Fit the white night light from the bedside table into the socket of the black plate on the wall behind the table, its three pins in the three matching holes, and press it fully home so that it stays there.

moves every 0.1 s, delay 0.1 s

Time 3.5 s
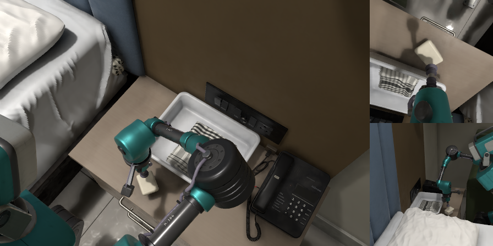C564 R472732325504599490400504497040e516644296

R500517498500500500460
R501515498
R501510499
R500507499
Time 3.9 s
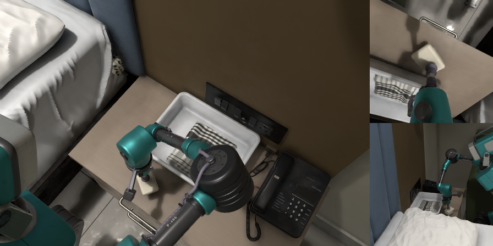C564 R473738324504599490400504497000e517651296

R500505499e502509498
R500504500e504510496
R500503500e503508497
hold
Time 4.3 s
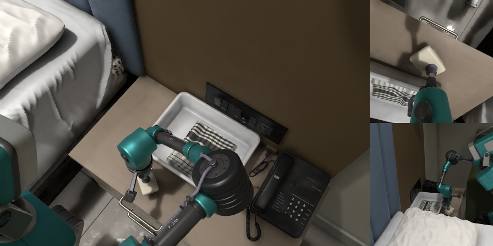C564 R473740324504599490400504497000e518654296

R500500500
R500494500500501500500
R500486500500504500500
R500480500500508499500
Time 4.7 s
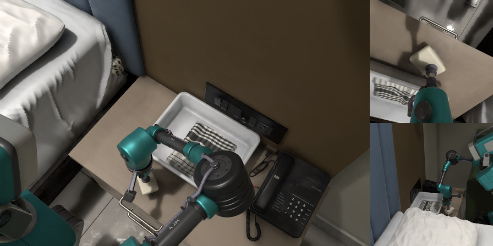C564 R473738324504599490400504498000e518654295

R500478500500512499500
R500476500501515499500
R500475500501516498500
R500476500500515498500
